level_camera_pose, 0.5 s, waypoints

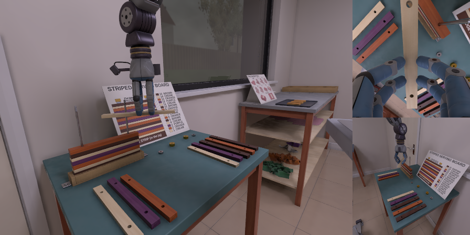R -98 94 522, 1 100 -1, -10 1 100, 16, tips 18 -16 146, 18 16 146, -18 16 146, -18 -16 146. Base. Camera 1132, -1 23 97, 100 4 0
R476524381501600499490501600016t500500500i500500500m500500500r500500500 B500500500

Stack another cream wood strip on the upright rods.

R452507385500600499438501579001t500516493i500476489m500475488r500526488
